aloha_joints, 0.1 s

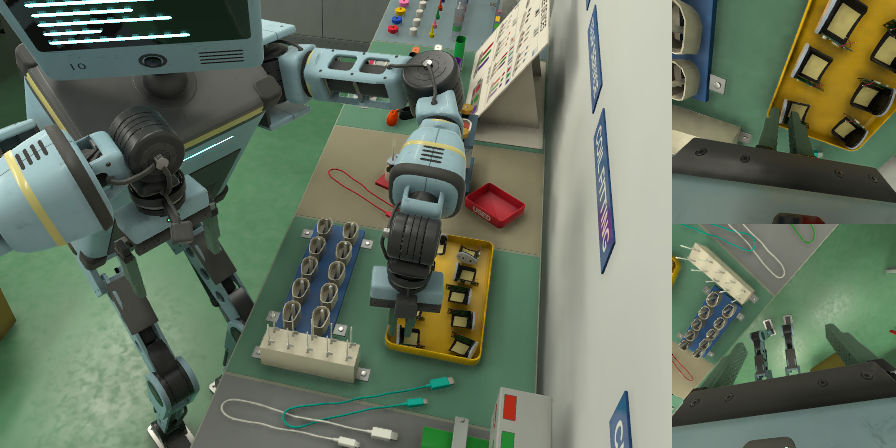R joints 152 43 -86 120 122 -98 81, 379 -161 1051, -1 1 -100, -1 -100 -1, 110. L joints 135 24 -112 87 -75 75 9, 560 120 838, -3 -2 -100, 75 66 -4, 15. Torso joints 330. Base. Camera 1005 -441 1720, -54 50 -67, 68 73 0
[2.356, 0.426, -1.948, 1.520, -1.310, 1.301, 0.159, 0.13, 2.654, 0.746, -1.507, 2.092, 2.127, -1.718, 1.416, 1.00, 0.330, 0.000, 0.000, 0.000]

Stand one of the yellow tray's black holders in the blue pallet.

[2.341, 0.425, -1.954, 1.520, -1.323, 1.286, 0.162, 0.13, 2.654, 0.746, -1.507, 2.092, 2.127, -1.718, 1.416, 1.00, 0.330, 0.000, 0.000, 0.000]
